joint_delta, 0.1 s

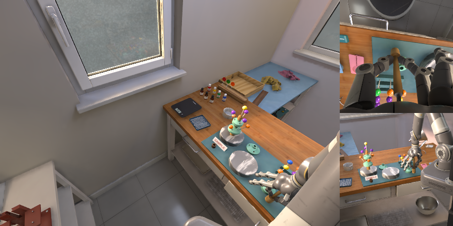R joints 15 28 -15 129 16 29 -118, 425 -180 89, 2 4 -100, 47 88 5, 8, tips 0 -19 175, 30 103 172, 0 12 178, -30 102 173. Torso joints 899. Base. Camera 15 188 871, 66 28 -70, 39 -92 0

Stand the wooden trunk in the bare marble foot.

R485480484501482524505492t500510496i500495502m500484493r500497502 B500500500
